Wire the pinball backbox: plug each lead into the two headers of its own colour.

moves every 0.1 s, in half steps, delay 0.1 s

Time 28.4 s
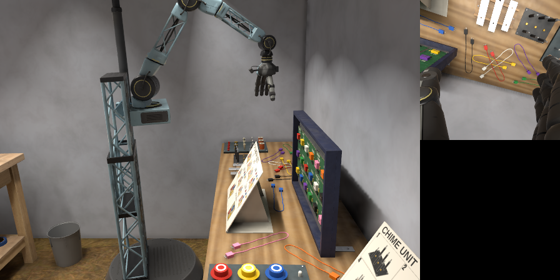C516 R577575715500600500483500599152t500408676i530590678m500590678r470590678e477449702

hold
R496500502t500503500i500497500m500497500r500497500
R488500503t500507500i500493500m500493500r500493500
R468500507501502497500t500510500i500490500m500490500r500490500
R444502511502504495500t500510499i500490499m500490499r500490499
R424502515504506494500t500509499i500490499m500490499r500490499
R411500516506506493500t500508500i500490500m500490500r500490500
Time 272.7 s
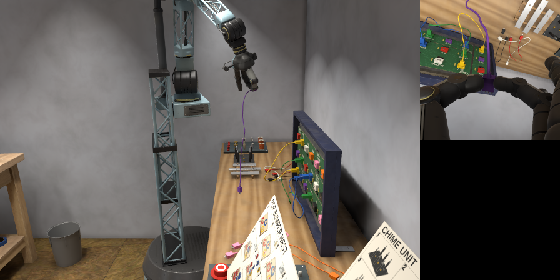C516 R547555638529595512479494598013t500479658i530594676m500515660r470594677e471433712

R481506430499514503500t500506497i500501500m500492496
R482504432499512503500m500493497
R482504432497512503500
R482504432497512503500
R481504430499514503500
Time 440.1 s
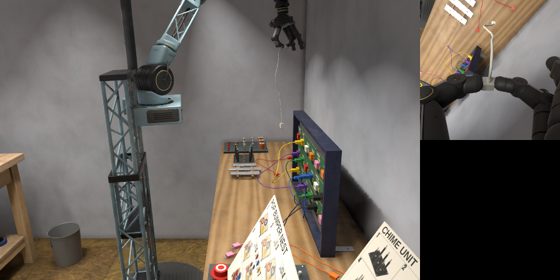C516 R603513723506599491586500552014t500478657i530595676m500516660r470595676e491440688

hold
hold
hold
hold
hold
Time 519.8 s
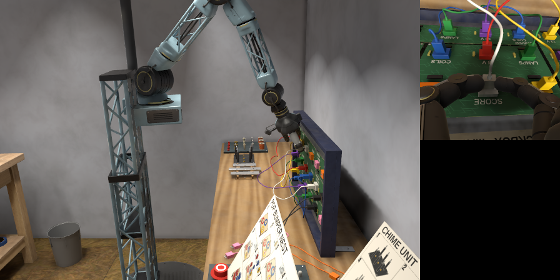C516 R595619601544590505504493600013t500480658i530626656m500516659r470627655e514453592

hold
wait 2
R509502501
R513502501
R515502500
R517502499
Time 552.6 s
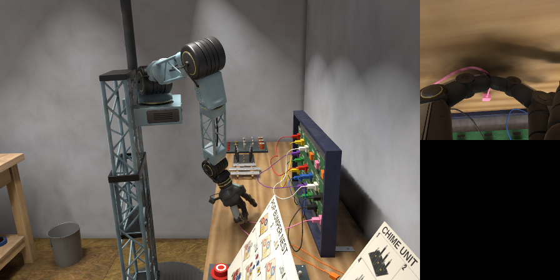C516 R528684568543590496521495598000t500489659i530615665m500507662r470610668e493515528

R492502508i500496503r500497502e497502497
Ri500499501r500499501e497500497
R500500500501500502500i500501499r500501499
Rr500502499
Ri500504497r500502498
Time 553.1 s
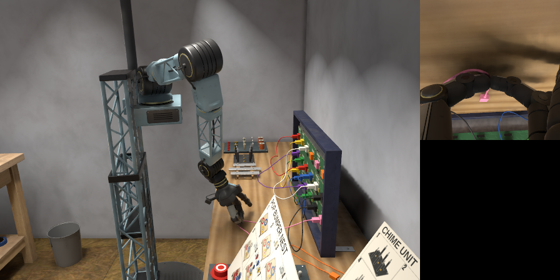C516 R526684569543590497518495598000t500489659i530613667m500507662r470607670e493515527

Rr500502499
hold
Rt500504498i500502498m500494497
Rt500499498i500503497m500500497r500504497
R500502500t500490499i500505496m500510498r500510493
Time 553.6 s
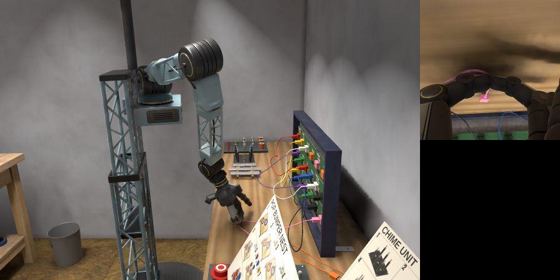C516 R526684569543590497518494598000t500489659i530615665m500507662r470610668e493515527

R500504500t500484499m500517499r500514489
Rt500485500i500505496m500516500
Ri500505496
R503500501i500506495
R506498500
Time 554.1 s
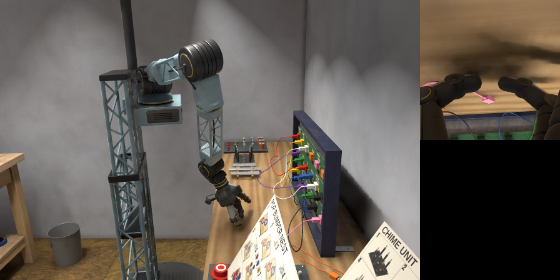C516 R526685569543590497518494598027t500474658i530620661m500524660r470624657e493515527

R510496498500502500500
R520488496500506500500
R530484494500508500500
R540484492500510500500
R544490490500510500500e516486513
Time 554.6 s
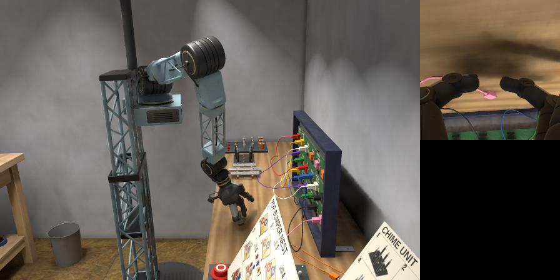C516 R531682568543590496522494597030t500472658i530623658m500525660r470624657e496512530

R550494490500510500500e519490514
R549496488500510500500e525492518
R550498490502510499500
R546498491500508500500
R534498492500506500500
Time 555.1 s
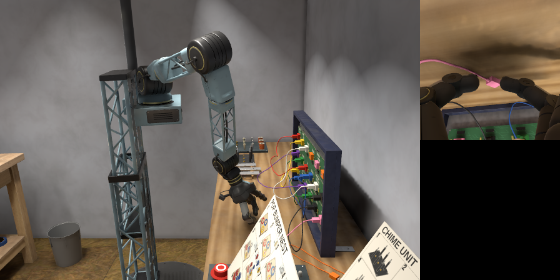C516 R543681565542590493531494595030t500472658i530623658m500525660r470624657e502509534

R523498497500504500500
R510500498
hold
hold
R501500497500492500500
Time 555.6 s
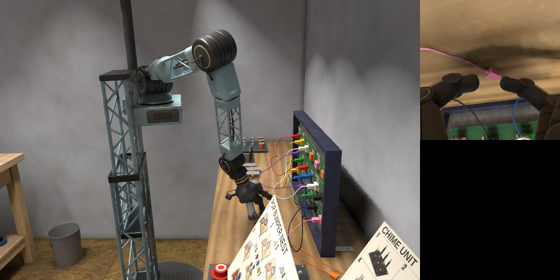C516 R547681564542590492533494594030t500472658i530623658m500525660r470624657e504509536

R501500497500482500500
R502502495500464500500e473498483
R504502494500448500500
R507502491500440500500
R507500491502436499500
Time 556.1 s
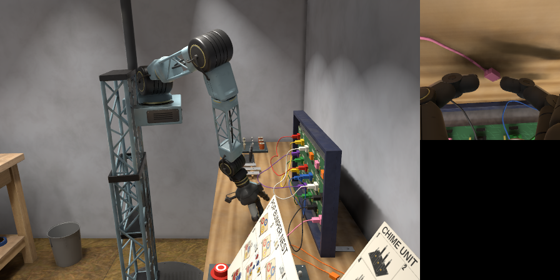C516 R547681564543590503505494600030t500472658i530623658m500525660r470624657e498508532

R507500491502436499500
R504500490500436500500
R506502493500436500500
R506502493500440500500
R503500492502456499500
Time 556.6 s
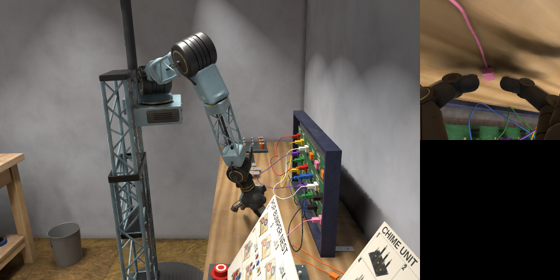C516 R548682562534591525450494587030t500472658i530623658m500525660r470624657e482514522

R505500496503472501500e458528478
R504500498
R503500503500496500500
R498500501
hold
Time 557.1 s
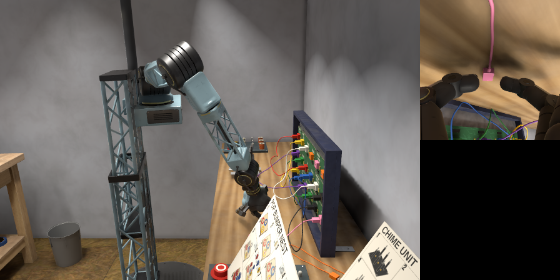C516 R549682561528591532436494576030t500472658i530623658m500525660r470624657e477518520

R503500501
R506506504
R510512509
R511518511502500499500
R513518510
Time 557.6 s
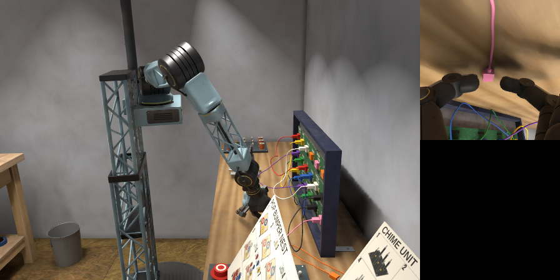C516 R550683562528590532436494576030t500472658i530623658m500525660r470624657e478520520

R509520507
R507518506
R503514503
R503510501
R503506501
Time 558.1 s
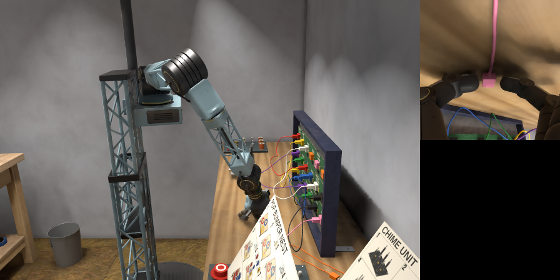C516 R552687563529590532436493576030t500472658i530623658m500525660r470624657e480524520

hold
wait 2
Rt500505500m500496500
Rt500506500m500495500
Rt500506500m500495500
Rm500495500
